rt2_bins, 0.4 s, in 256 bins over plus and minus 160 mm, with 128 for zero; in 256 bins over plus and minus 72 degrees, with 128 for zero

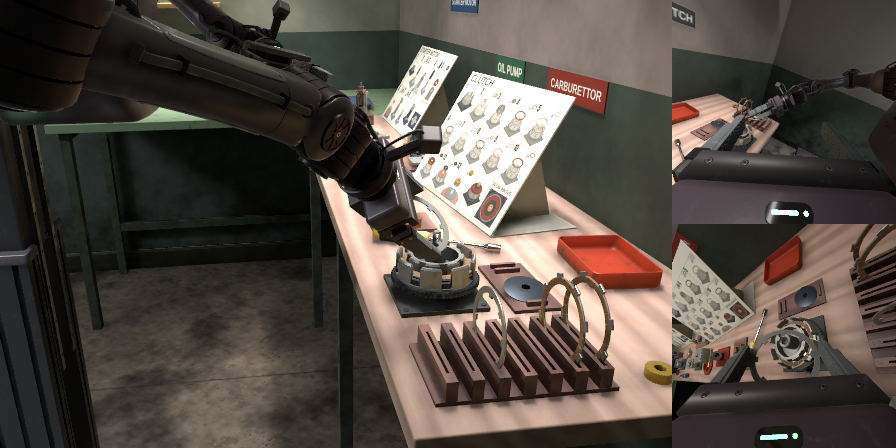R 492 -174 105, 62 45 -64, 2 -82 -57, 97. L 344 85 271, 27 -96 -7, -93 -28 25, 110. Base. Camera 284 -906 388, 12 93 -36, 99 -13 -1

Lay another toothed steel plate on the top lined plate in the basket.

0 149 152 124 87 96 182 50 128 128 128 128 128 128 0 128 128 128
